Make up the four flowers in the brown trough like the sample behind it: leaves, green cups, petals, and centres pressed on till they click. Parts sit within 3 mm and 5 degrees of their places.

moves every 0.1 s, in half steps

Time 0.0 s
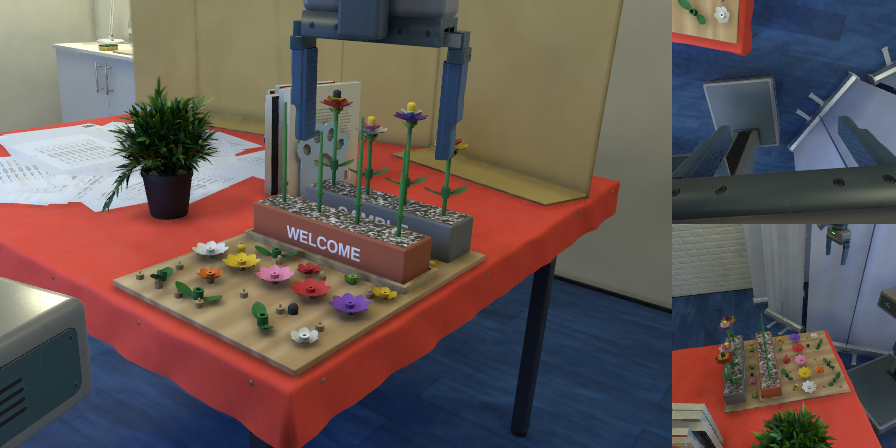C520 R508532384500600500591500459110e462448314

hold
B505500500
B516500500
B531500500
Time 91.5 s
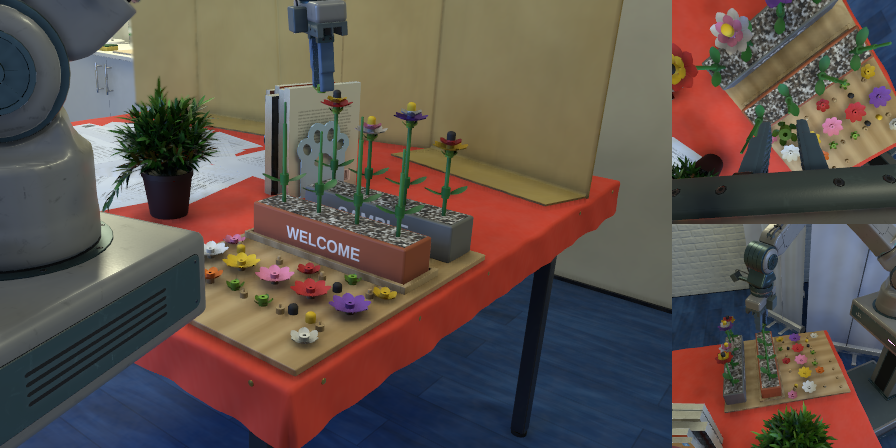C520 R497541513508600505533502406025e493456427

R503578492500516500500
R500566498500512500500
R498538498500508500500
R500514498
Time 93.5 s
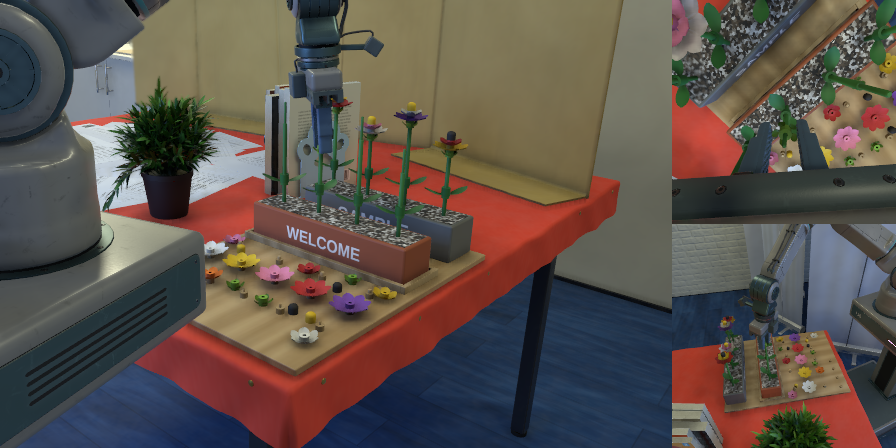C520 R498565512508600504524502403025e498465433

hold
R500502500500500500500
hold
hold
hold
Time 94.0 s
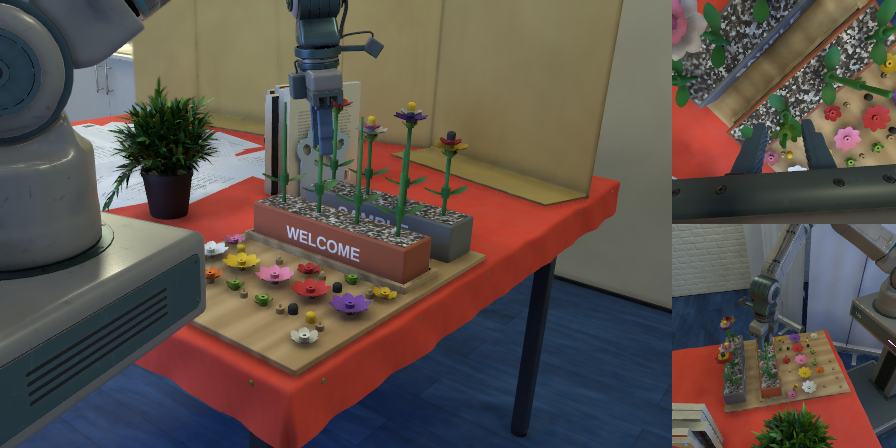C520 R498565512508600504524502403035e498465432

R498470500500494500500
R497442495500486500500
R491430476500478502500
R485442455498468502500
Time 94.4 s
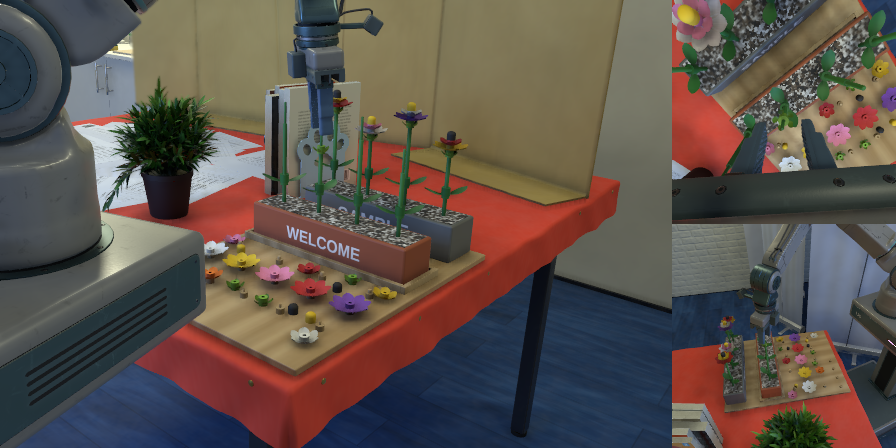C520 R497557511508600505531503405035e497460427

R478486432498458502500
R472532419495452503500
R472560417495448503500
R473572423495444503500
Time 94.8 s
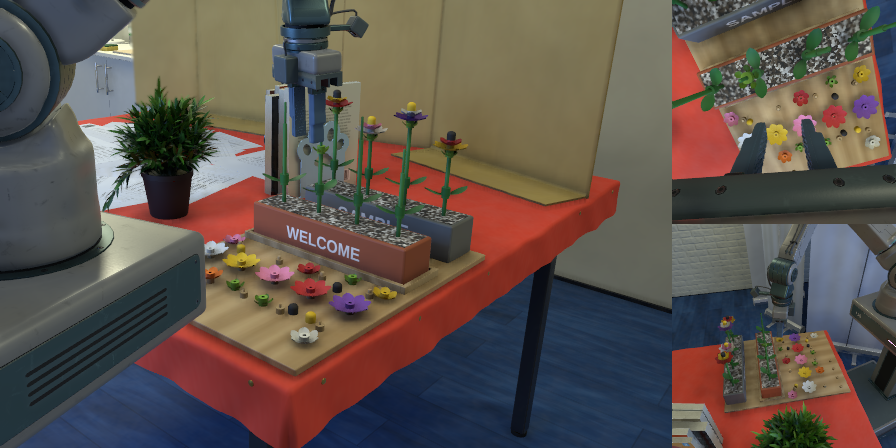C520 R491559494504600505564502423035e500458415

R475576427496444501500
R474580429496444501500
R474582429496442501500
R477584428494444501500
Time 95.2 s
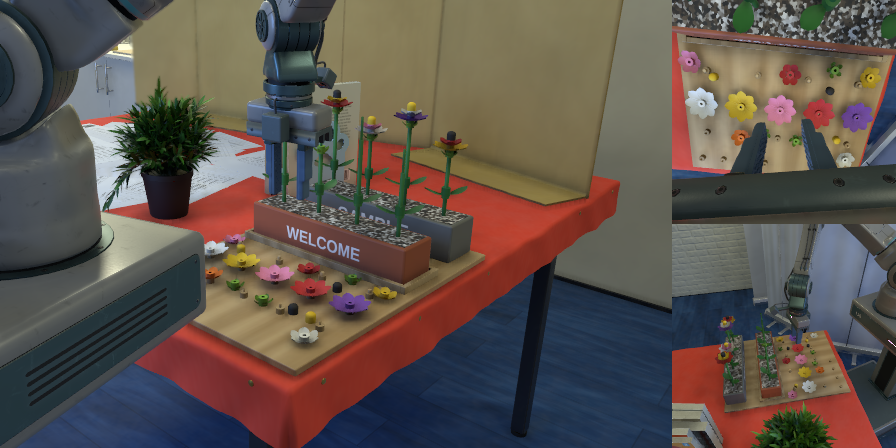C520 R486574481501600504588501452035e506464410

R475588425494446499500
R475588425496450499500
R477574436498462500500
R485554451498474500500
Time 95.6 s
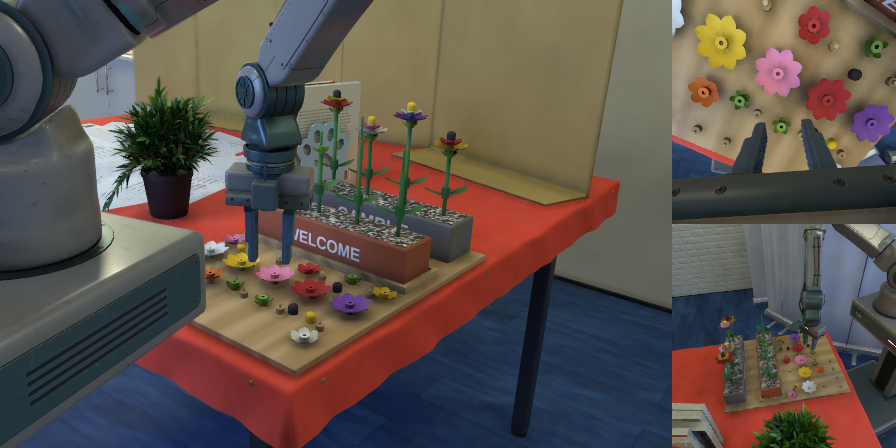C520 R480594463500600501600500492035e512473410

R492528474
hold
R500500500500500500500
hold
R500504500
